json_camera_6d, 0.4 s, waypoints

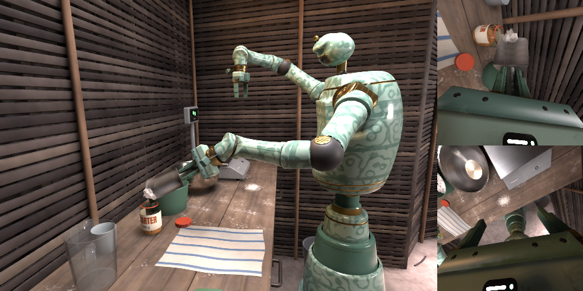R 120 -265 1340, 3 98 18, 48 -18 86, 110. L -124 103 901, -81 48 33, -42 -87 25, 18. Camera 463, -4 -98 -18
{"right": {"position": [0.120, -0.265, 1.340], "rotation": [-0.877, -0.058, 0.477, 0.479, -0.176, 0.860], "gripper": 0.110}, "left": {"position": [-0.124, 0.103, 0.901], "rotation": [-0.410, -0.059, -0.910, -0.421, -0.873, 0.247], "gripper": 0.018}}

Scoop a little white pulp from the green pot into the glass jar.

{"right": {"position": [0.120, -0.265, 1.340], "rotation": [-0.877, -0.058, 0.477, 0.479, -0.176, 0.860], "gripper": 0.110}, "left": {"position": [-0.123, 0.103, 0.898], "rotation": [-0.320, 0.130, -0.939, -0.408, -0.913, 0.012], "gripper": 0.001}}
